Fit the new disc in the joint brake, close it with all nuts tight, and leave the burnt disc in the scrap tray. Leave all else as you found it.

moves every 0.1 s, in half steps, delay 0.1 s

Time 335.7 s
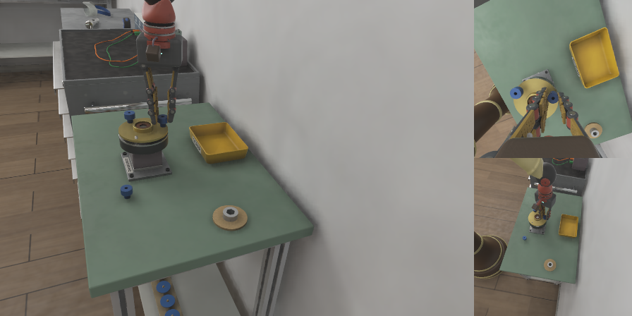C533 R463595435500600500600500508022e393461387

R498496497500390500500
R498496497500390500500
R498496497500390500500
R498496497500390500500
R498496497500388500500
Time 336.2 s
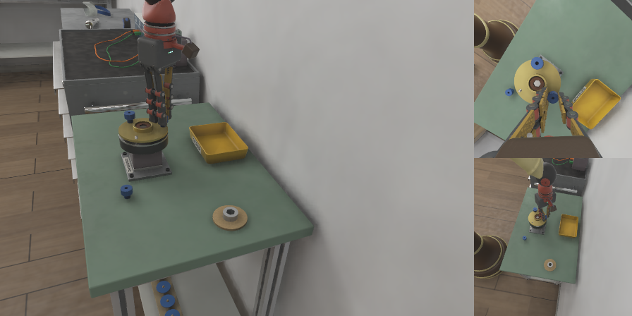C533 R463595435500600500544500590022e393461387

R498496497500396500511
R498496497500436500500
R498496497500478500500
hold
R498496497500500500500
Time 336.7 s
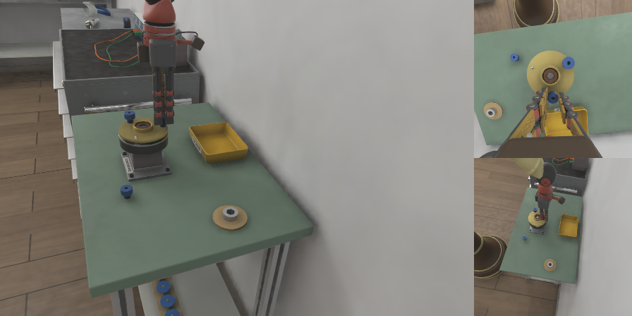C533 R463595435500600500466500594022e393461387

hold
R499496498
hold
R499496498500508500500
R498494497500546500500
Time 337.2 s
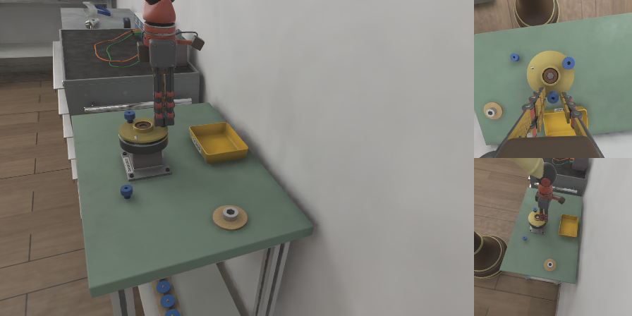C533 R463595435500600500465500594033e393461387

R498494497502588499500
R498496497502608499500
R498496497500610500500
R499498498500610500500
R499496498500610500500
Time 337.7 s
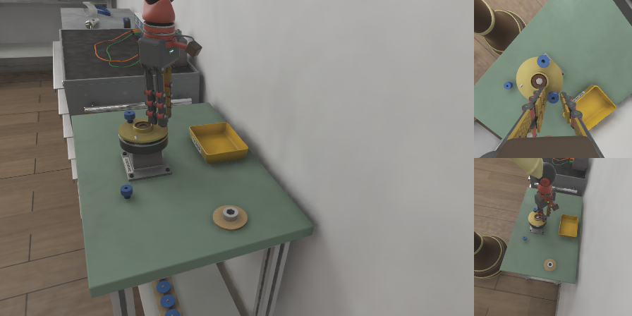C533 R463595435500600500539500592033e393461387

R498496497500610500500
R498496497500610500500
R498496497500612500500
R498496497500612500500
R499496498500610500500
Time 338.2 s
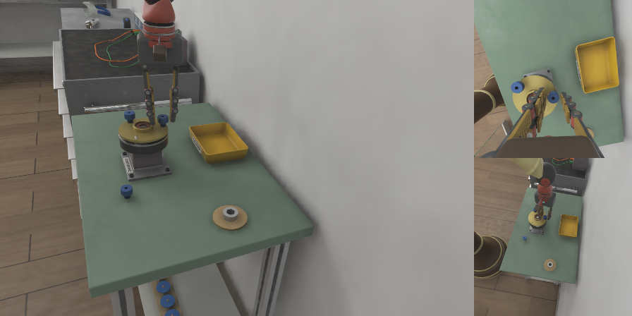C533 R463595435500600500599500513033e393461387

R498496497500610500500
R498496497500610500500
R498496497500610500500
R498496497500610500500
R498496497500612500500
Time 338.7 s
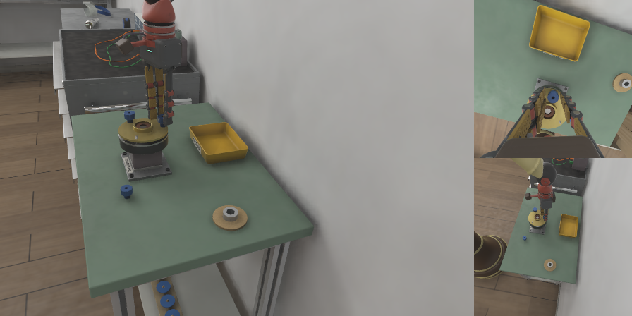C533 R463595435500600500570499428033e393461387

R499496498500612500500
R499496498502610499500
R498496497502610499500
R498496497500610500500
R498496497500610500500
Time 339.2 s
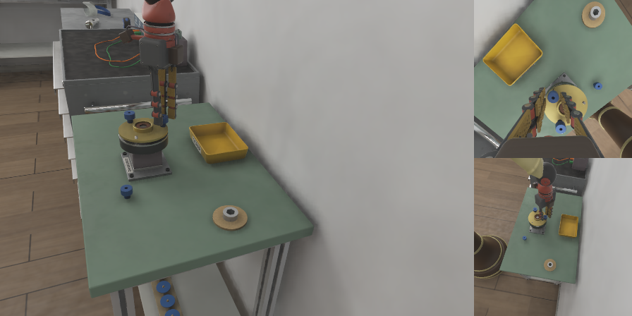C533 R463595435501600500463500407033e393461387

R498496497500610500500
R498496497500612500500
R499496498502604499500
R499496498502564499500
R498496497500522500500
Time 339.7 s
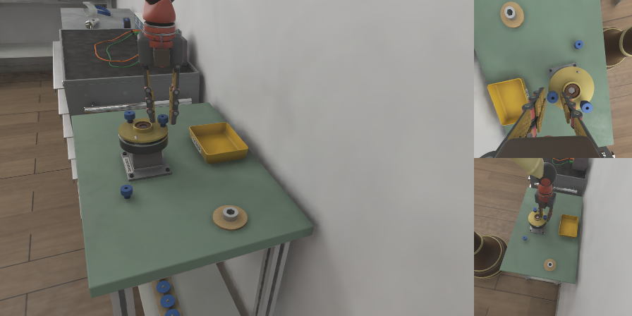C533 R463595435500600500403500474033e393461387

hold
R498496497500500500467
hold
hold
hold
hold
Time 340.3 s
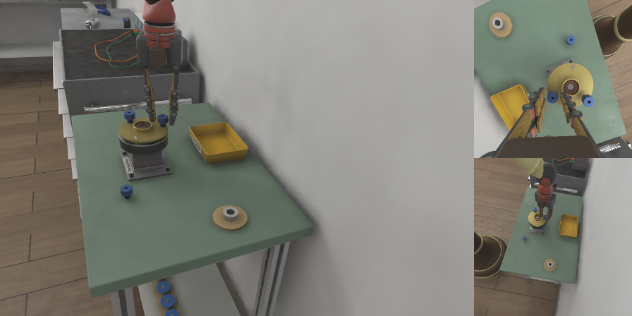C533 R463595435500600500400500493032e393461387

hold
hold
hold
hold
hold
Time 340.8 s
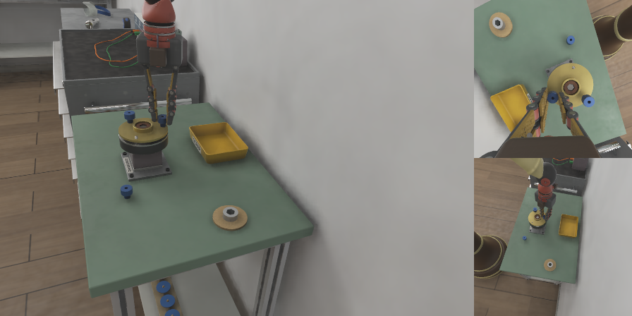C533 R463595435500600500400500493022e393461387

hold
hold
R499496498500454500500
R499496498500408500500
R499496498500390500500
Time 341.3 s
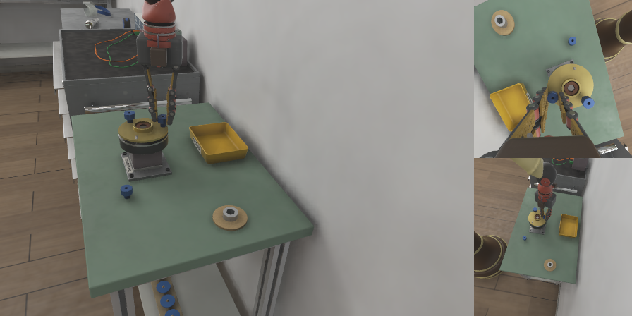C533 R463595435500600500401500489022e393461387

R499496498500390500500
R499496498500388500500
R499496498501388502500
R497496500501390502500
R497496500500390500500
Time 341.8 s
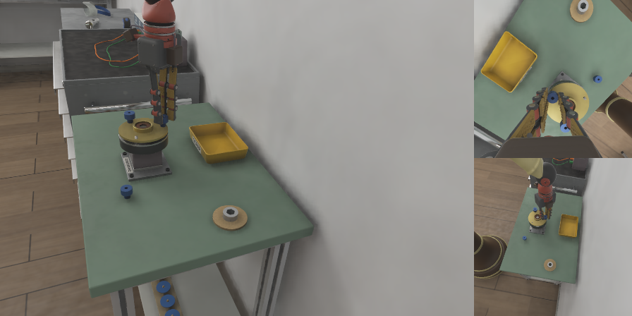C533 R463595435500600500468500405022e393461387

R497496500500390500500
R496496498500388500500
R496496498500388500500
R496496498500390500500
R496496498500390500500
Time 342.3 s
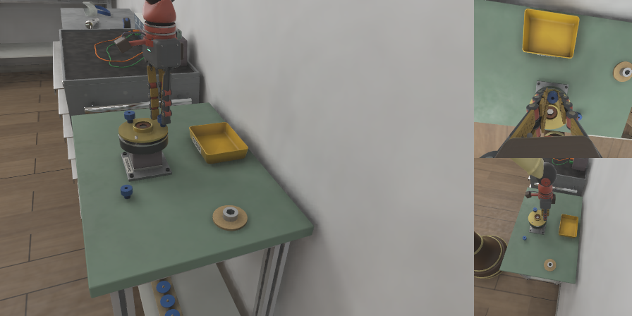C533 R464595435500600500565500424022e393461387

R496496498500388500500
R496496498500388500500
R496496498500390500500
R496496498501390502500
R496496498501390502500
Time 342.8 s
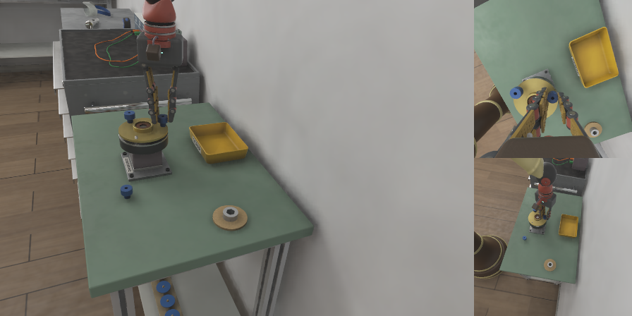C533 R464595435500600500598500518022e393461387

R496496498500390500500
R496496498500388500500
R498496497500388500500
R498496497500390500500
R498496497500390500500
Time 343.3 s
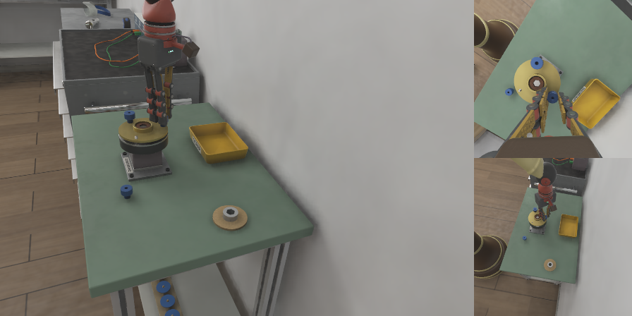C533 R463595435500600500544500590022e393461387

R498496497500396500511
R498496497500434500500
hold
hold
hold
